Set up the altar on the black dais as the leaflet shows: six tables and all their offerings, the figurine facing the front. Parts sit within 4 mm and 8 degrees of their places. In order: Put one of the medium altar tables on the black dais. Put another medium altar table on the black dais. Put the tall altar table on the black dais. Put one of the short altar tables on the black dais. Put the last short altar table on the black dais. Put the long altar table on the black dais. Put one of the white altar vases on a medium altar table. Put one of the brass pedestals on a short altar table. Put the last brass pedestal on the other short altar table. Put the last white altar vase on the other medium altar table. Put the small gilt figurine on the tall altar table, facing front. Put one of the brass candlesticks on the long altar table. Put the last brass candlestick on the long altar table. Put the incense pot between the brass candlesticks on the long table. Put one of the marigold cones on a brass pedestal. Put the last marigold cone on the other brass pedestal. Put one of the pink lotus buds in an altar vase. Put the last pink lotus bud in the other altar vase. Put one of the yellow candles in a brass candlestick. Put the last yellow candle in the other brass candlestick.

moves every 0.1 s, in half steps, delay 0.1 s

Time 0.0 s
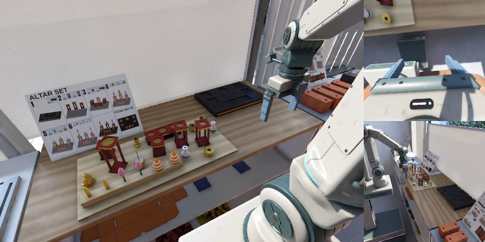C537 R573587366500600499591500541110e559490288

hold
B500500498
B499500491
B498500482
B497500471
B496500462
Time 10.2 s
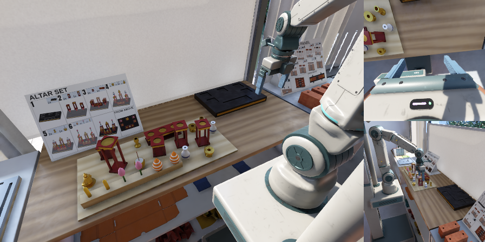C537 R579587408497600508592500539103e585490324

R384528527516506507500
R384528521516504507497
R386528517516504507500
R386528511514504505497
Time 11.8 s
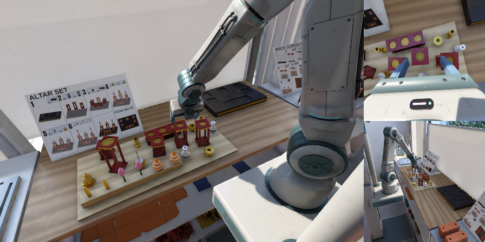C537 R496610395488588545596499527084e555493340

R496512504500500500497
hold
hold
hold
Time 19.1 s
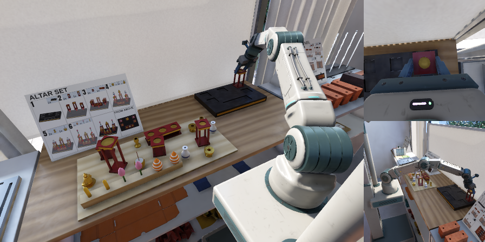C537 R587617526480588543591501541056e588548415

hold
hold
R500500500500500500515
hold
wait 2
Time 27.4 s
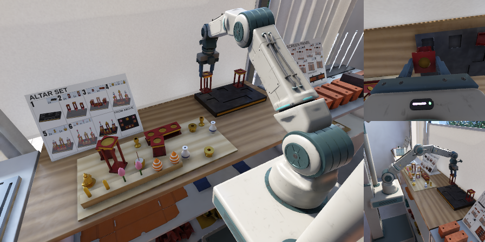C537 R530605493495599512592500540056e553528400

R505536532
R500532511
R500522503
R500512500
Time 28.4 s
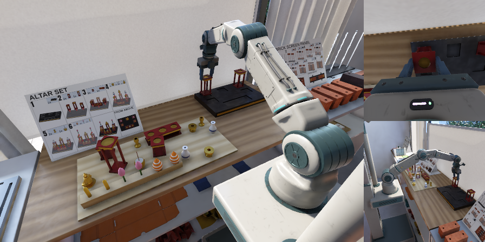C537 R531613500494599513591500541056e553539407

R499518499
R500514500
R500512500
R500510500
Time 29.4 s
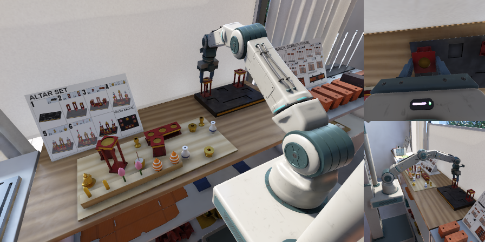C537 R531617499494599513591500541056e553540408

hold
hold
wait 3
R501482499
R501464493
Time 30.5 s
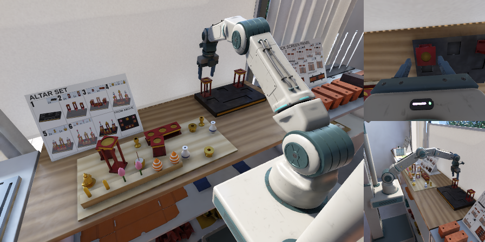C537 R530608496494599513590500543071e553534404

R431484407501480501500
R428490405501480501503
R430494406501480501500
R428494408501480501500
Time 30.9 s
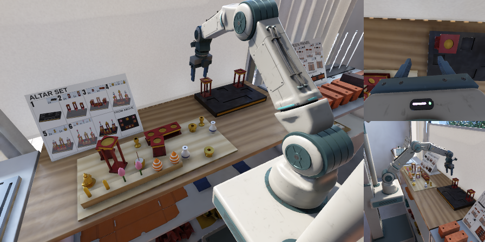C537 R517604479491599514584500554073e550520391

R428496408501480501500
R430496406503480503500
R430496406503480503500
R430494406501480501503
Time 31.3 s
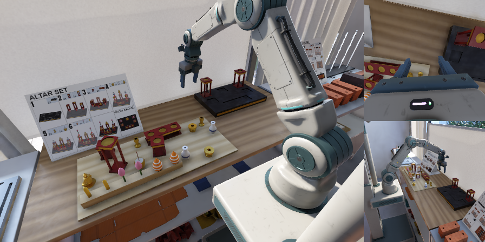C537 R502603460488598514576500565074e548512380

R427496406501480501500
R427496406501480501500
R430496406501480501500
R430494406500478503500
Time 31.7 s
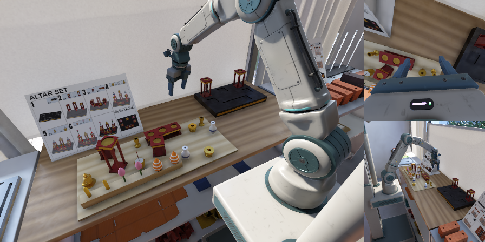C537 R488602442485598514566500575077e545506370

R428496405501480504500
R430496406501480504500
R428496405501480501500
R428496408501480501503
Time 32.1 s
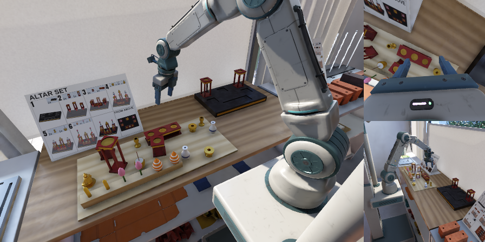C537 R474601422481597513555500584077e543504362

R428496405500480503500
R431496405500480503500
R430494406501480504500
R428494405501480504500
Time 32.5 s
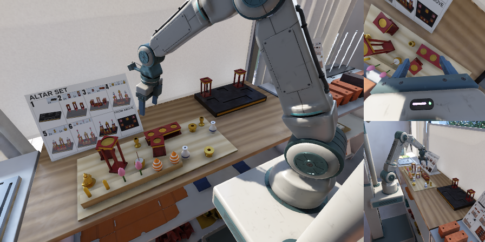C537 R459600403478597510542500591080e539503357

R428496405500480503500
R430498406500478503503
R428500408500480503500
R431502410500480503500
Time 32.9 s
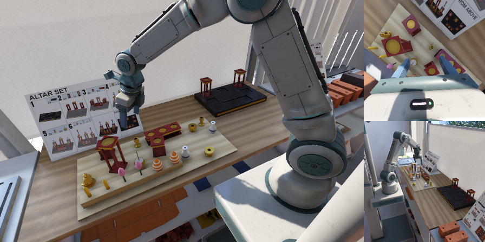C537 R445600384475596508529500596080e534504352

R438506423500484503500
R450512440500488503500
R468516464500492503500
R483518483
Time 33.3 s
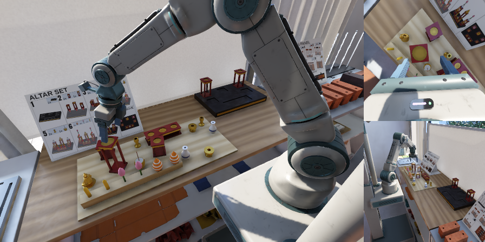C537 R432601369472596505518500598083e527508349

R494514497
R499506501
hold
hold
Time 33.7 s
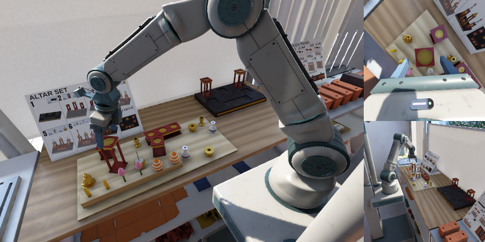C537 R430604367472596505516500599083e525509348

hold
hold
R497510503500500500495
R494520503
R492530503
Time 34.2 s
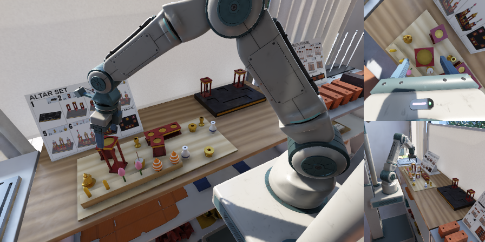C537 R430604367471596505516500599081e524509349

R490532502500502500495
R492526503
R494518503500500500495
R499508501
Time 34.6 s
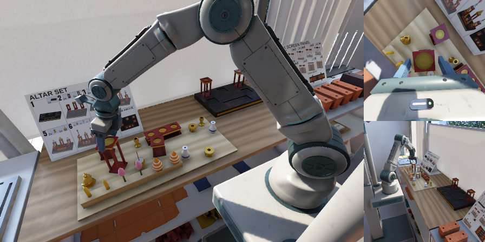C537 R428610367472596505517500599073e521512349

R500502500500500500496
hold
R500500500500500500495
hold
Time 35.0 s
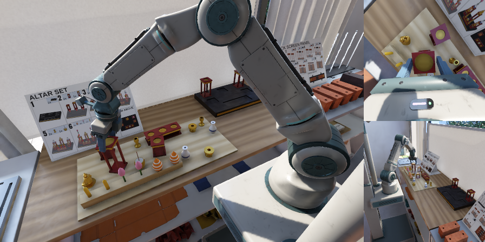C537 R427611368472596505516500599064e520513350

R501500499500500500495
hold
R500498500500500500495
hold
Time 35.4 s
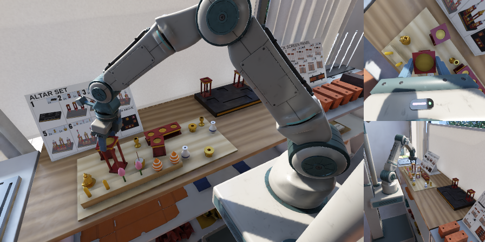C537 R428611367472596505516500599056e520513350

hold
hold
R501482499
R504460501
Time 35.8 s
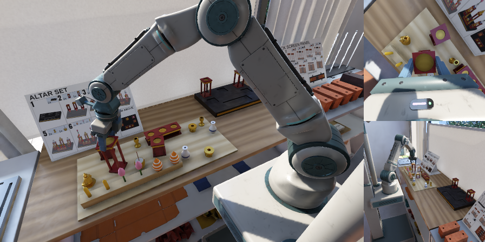C537 R427611367472596505516500599056e520513350

R511434511500502500500
R523422525500506500500
R544426546500510500500
R566438564500514500500
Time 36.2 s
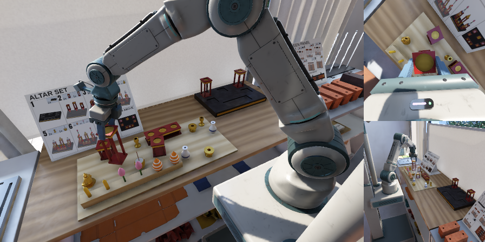C537 R430598371472596505519500598056e525509349

R580452578500516500500
R582460582500518500500
R583468584500518500500
R584472585500518500500
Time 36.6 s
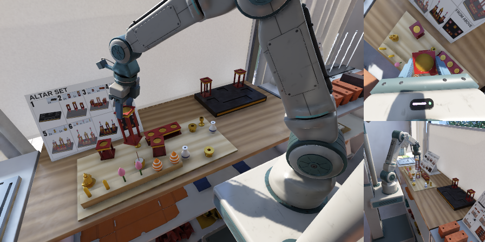C537 R446589386472596509530500595056e538502350

R586474587500518500500
R584474585500518500500
R584474585501518499500
R586474584501518499500
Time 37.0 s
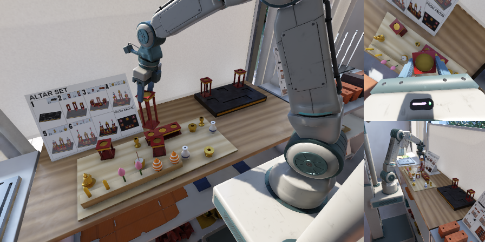C537 R463583403473596512542500591056e548498351

R586476584500518500500
R586476584500518500500
R584474585500518500500
R584474585501518499500
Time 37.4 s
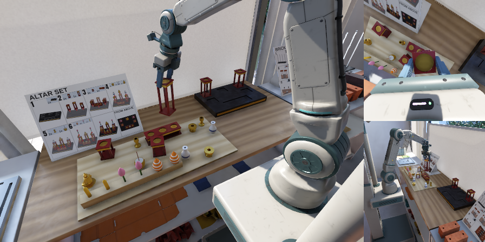C537 R480578420475596515553500585056e555496352

R584476585500518500500
R586476584500518500500
R587474585500518500500e507504518
R586474584500518500500
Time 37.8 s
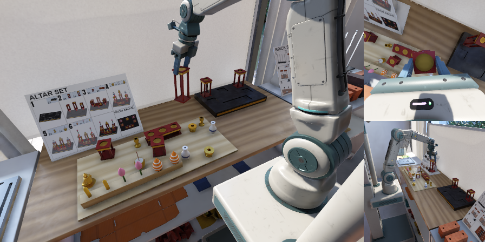C537 R498573437477596518563500578056e559496355

R583476584501518499500
R586478587501518499500
R586480587500518500500
R585484588500518500500
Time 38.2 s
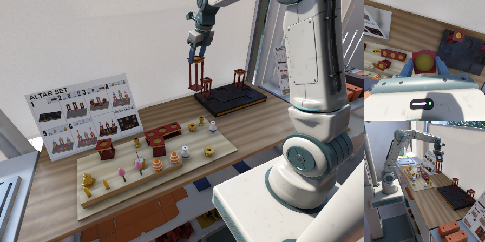C537 R515568454480596521572500569056e560498361

R585488588500518500500
R585494588500518500500
R583500590500518500500
R582506591501518499500
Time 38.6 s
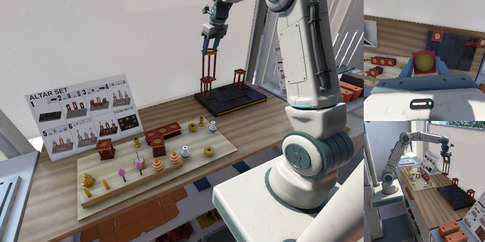C537 R532567472483596522580501559056e562502371

R579516591501518499500
R576524591500516500500
R570538591501516501500
R562552588501514501500
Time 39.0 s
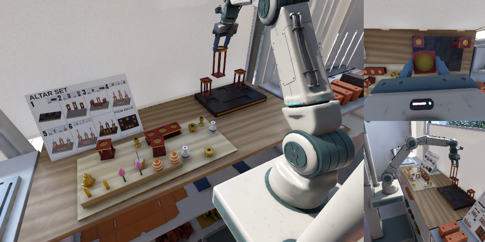C537 R548570491486596524587501550056e564511386

R552568581501512499500
R541582576501508499500
R526592562500506500500
R516592549501504501500
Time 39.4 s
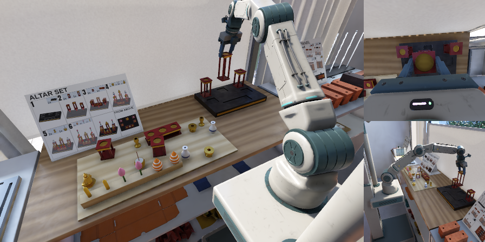C537 R558585507488596525590500543056e567526402

R506578534
R500560520
R499542507
R499530501
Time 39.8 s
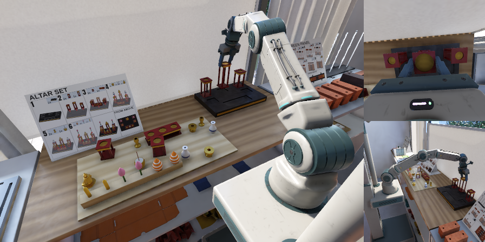C537 R559600513488596526591500542056e568537409

R500514500
hold
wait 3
R500508497
R501514496
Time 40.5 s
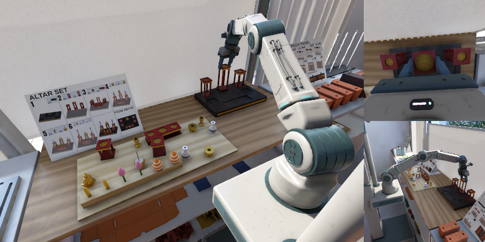C537 R559603513488596526591500542056e568538410

R501516496
R501512499
R500512500
R500510500
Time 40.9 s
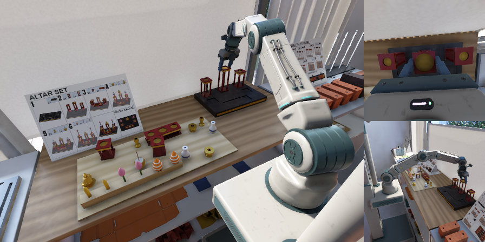C537 R559606512488596526591500542056e568537409

R500506500
hold
hold
R500502500500500500515
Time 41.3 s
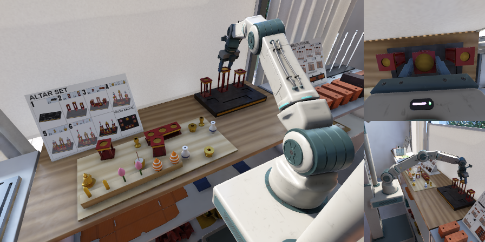C537 R559607512488596526591500542056e568538410

hold
hold
hold
hold
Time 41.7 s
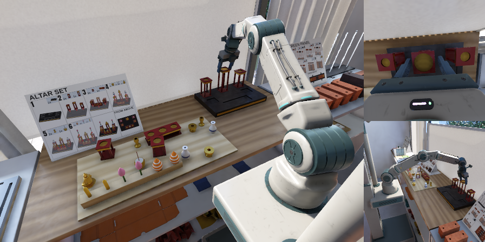C537 R559607512488596526591500542071e568538410

hold
R503482494
R503462489
R494446475
R477450464499502499500
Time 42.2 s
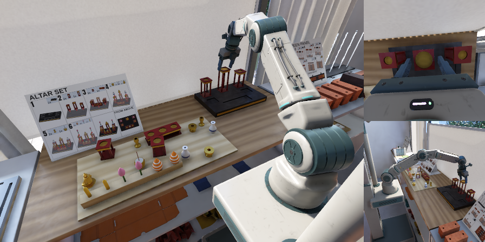C537 R560602511488596527591500542071e568536408

R447466445
R424486432497504500500
R410502420496504499500
R407510421496504499503
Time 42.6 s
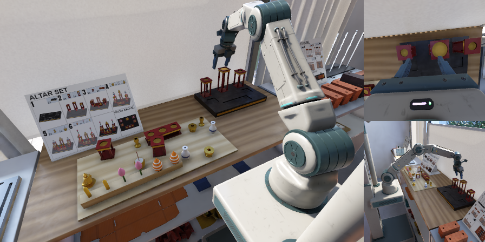C537 R548597499489596526592500540071e563524400

R409514422496504499500
R409514422497504500500
R409514422499504499500e450472448
R407516423499504499500
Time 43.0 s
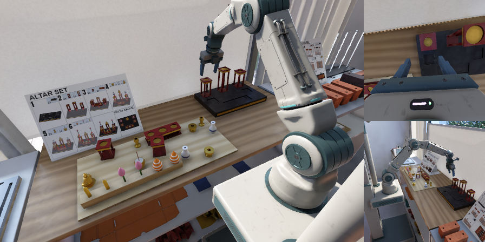C537 R530600484490597524593500537074e554516389

R407516423496504499500
R409514422496504499500
R409514422497504500500
R407514421497504500503
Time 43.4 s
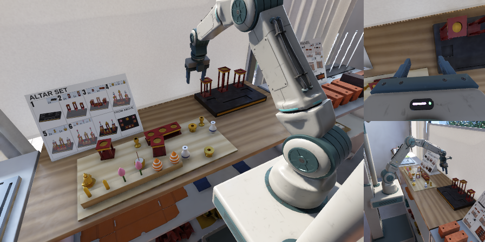C537 R511603468492597523594500534074e545512379

R407514423497504500500
R409516422496504499500
R409516422496504499500
R409516422497504500500
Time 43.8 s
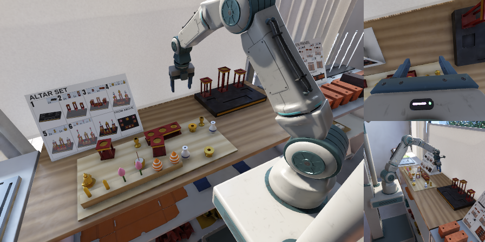C537 R492605452493598521595500532077e537511371

R409514422497504500500
R409514422499504499500
R407514423497504500500
R407514423497504500503
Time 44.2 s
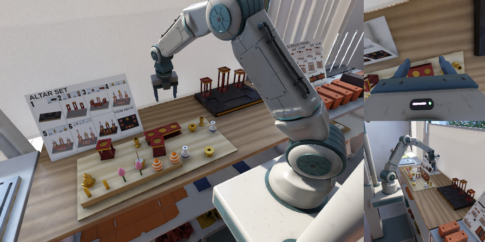C537 R474608437495598520596499529077e528512364

R409514422497504500500
R409514422497504500500
R409516422497504500500e449530464
R409514422496504499500
